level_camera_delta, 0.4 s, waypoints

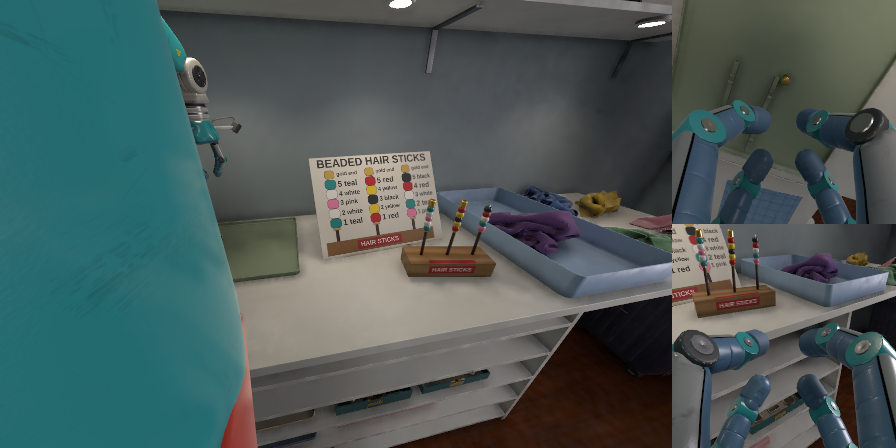R 222 263 14, 44 0 90, 64 70 -31, 30, tips 0 -22 123, 22 0 123, 0 21 123, -22 0 123. L -335 158 593, 0 100 1, 98 0 -19, 26, tips 0 20 123, 20 0 123, 0 -19 123, -20 0 123. Base. Head 58 28. Camera 404, 0 47 88, 100 0 0

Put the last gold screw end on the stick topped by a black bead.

R500500500500500500499t500500500i500500500m500500500r500500500 L499507499500501500502t500502500i501500500m500498500r498500500
